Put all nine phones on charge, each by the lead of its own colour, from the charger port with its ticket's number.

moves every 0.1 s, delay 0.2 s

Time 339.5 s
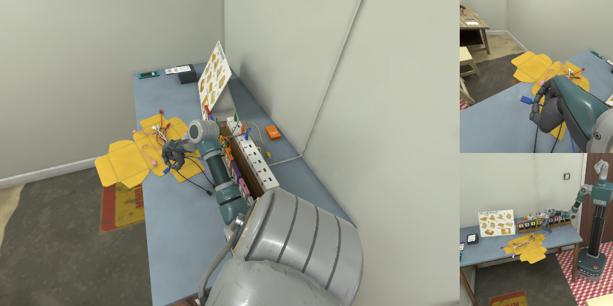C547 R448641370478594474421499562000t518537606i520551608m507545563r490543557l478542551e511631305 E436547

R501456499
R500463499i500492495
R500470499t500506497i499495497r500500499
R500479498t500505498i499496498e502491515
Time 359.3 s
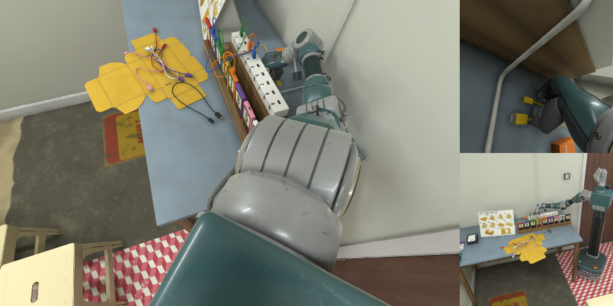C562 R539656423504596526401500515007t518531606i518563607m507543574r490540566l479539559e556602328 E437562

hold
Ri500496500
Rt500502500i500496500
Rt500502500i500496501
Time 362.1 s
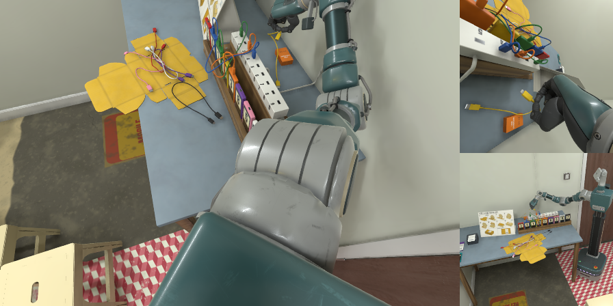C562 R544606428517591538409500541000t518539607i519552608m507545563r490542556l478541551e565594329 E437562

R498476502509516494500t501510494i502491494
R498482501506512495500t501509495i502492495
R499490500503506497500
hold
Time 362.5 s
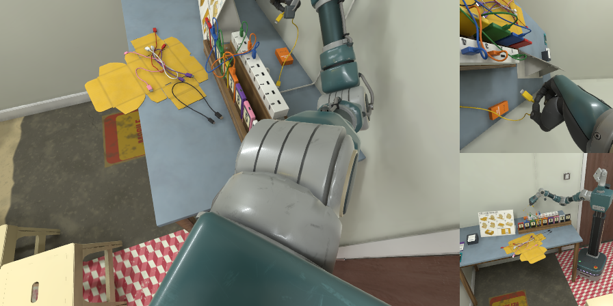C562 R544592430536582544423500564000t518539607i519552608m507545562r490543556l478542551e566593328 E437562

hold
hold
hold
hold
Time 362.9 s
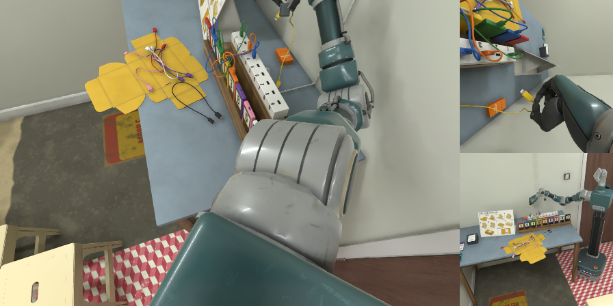C562 R544591430538582544424500565000t518539607i519552608m507545562r490543556l478542551e566593329 E437562

hold
R500500499
hold
hold
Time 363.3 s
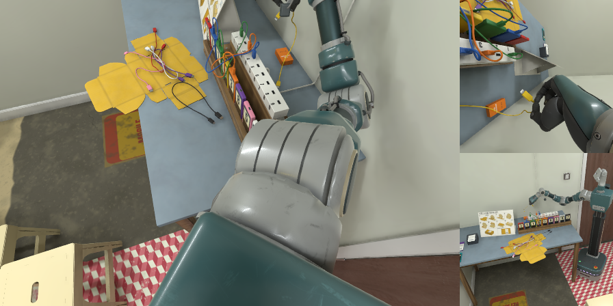C562 R544592430538582544424500565000t518539607i519552608m507545562r490543556l478542551e566593329 E437562

hold
hold
R499498498
R499493498e499493500
R500485499e499485500
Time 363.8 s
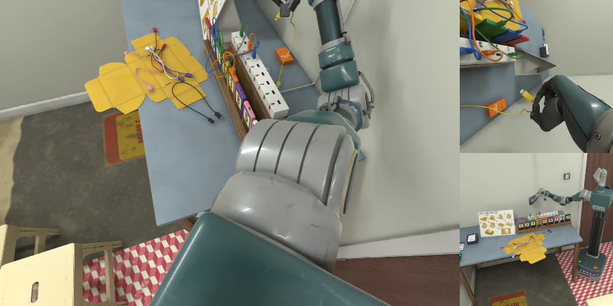C562 R544592430538582544424500565000t518539607i519552608m507545562r490543556l478542551e566593328 E437562

R500478499e499478501
R500474498e500476502
R499472498e500475503
R499475499e500477502
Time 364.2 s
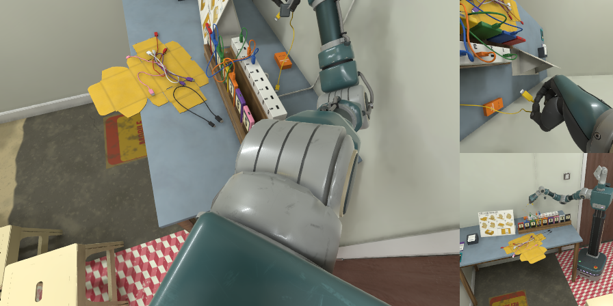C562 R544591430538582544424500565000t518539607i519552608m507545562r490543556l478542551e565593329 E437562

R499478499e499478501
R500479499e499478500
R500477499e500477500
R500478499e500477501
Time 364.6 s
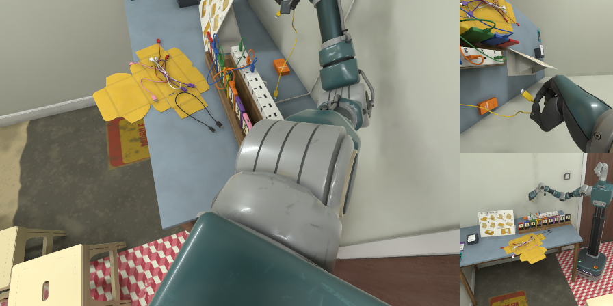C562 R544590430538582544424500565000t518539607i519552608m507545562r490543556l478542551e565593329 E437562

R500477498e500478501
R499479498e499479501
R499479499e499479501
R499480499e499479501
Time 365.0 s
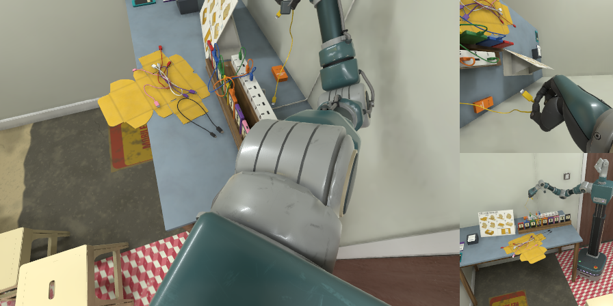C562 R544590430538582544424500565000t518539607i519552608m507545562r490543556l478542551e566594329 E437562

R500481499e500479500
R500486498e500482498
R500492498
hold
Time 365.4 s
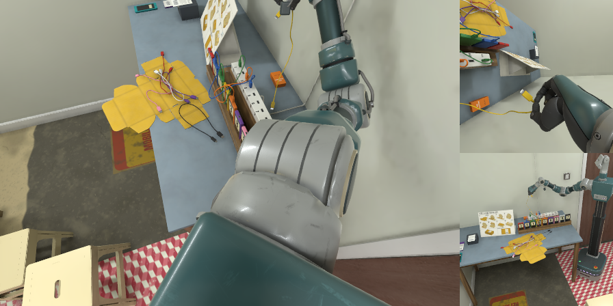C562 R544591430538582544424500565000t518539607i519552608m507545562r490543556l478542551e566593328 E437562

hold
hold
hold
R499489494503499503500
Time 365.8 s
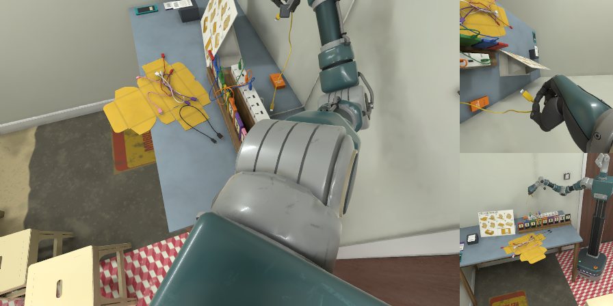C562 R544592430538582544424500565000t518539607i519552608m507545562r490543556l478542551e565594328 E437562

R499477489505497507500
R500466484507495511500
R500458481509493513500
R499451477512492515500
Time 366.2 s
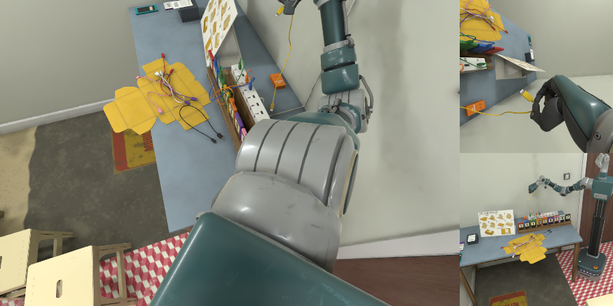C562 R544584427528582550422489562000t518539607i519552608m507545562r490543556l478542551e565596327 E437562

R499446473513492517500t501511494i502490494
R499446467513492516500t501512492i502489492
R499448462512492514500t502514491i503487491
R498450457510493513500t502516490i503486490
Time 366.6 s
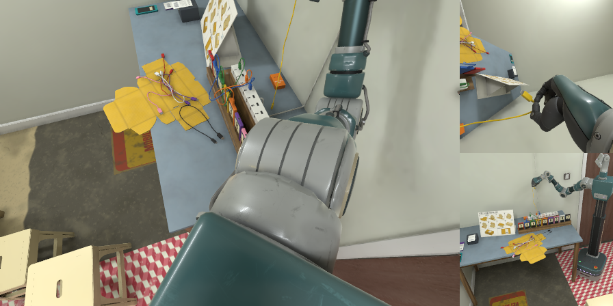C562 R543563417503575566421461548000t518539607i519552608m507545562r490543556l478542551e563599326 E437562

R497453453509493512500t502517489i503484489
R497456450508493509500t503518488i504484488
R497459448507494508500
R496461445505494507500
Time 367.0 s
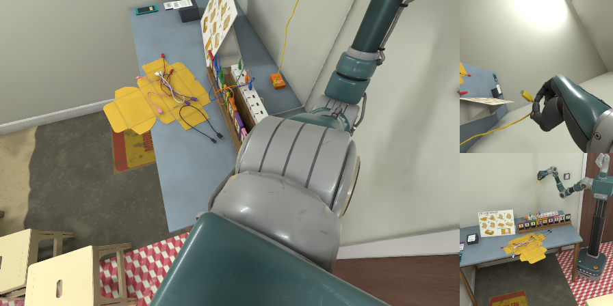C562 R542545401486566574425444535000t518539607i519551608m507545562r490543556l478542551e561600327 E437562

R493463444505494507500
R487464445504492506500e502483511
R479466448504490506500
R469470452503487505500
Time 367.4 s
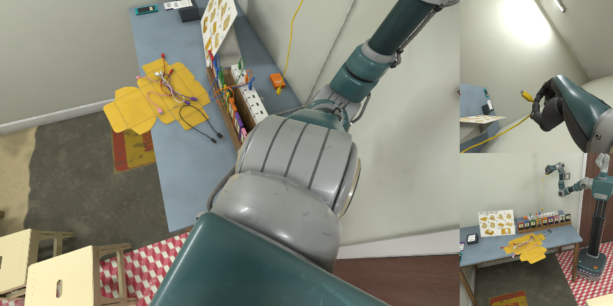C562 R539527376472556578429433522000t518540607i519551608m507545562r490543556l478542551e560595332 E437562

R460474457502484505500
R452479464501482504500
R446483471500481503500
R441488478500480502500
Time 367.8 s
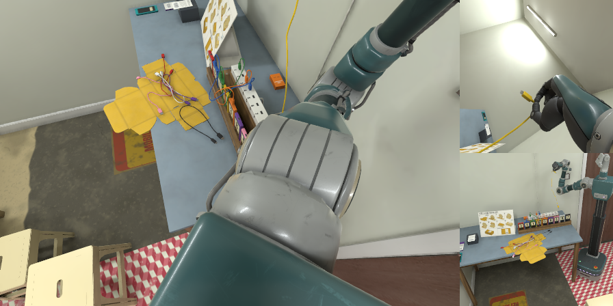C562 R524517358453550572431428505000t518540607i519551608m507545562r490543556l478542551e559588338 E437562

R439492483499479502500e500500501
R438496487499479502500
R437499489498480502500
R437504490498480502500
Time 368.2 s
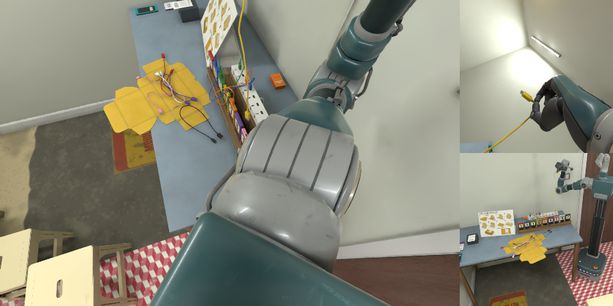C562 R499513350433550555434426486000t518540607i519551608m507545562r490543556l478542551e558585339 E437562

R437510490497481502500
R439518491495482502500
R443527491493484502500
R450538492491487502500e503516489
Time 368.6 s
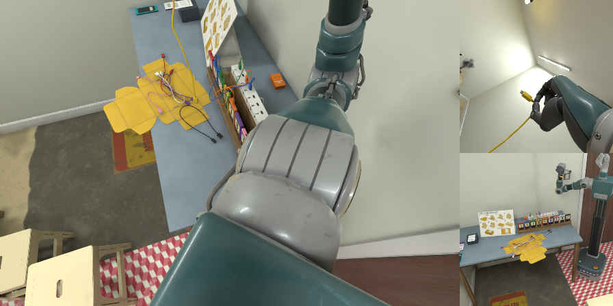C562 R473517344420550533441424473000t518540607i519551608m507545562r490543556l478542551e557585340 E437562

R458547493489490501500
R468553495488494501500
R477553496488497500500
R482548495490498500500t502516489i503485489
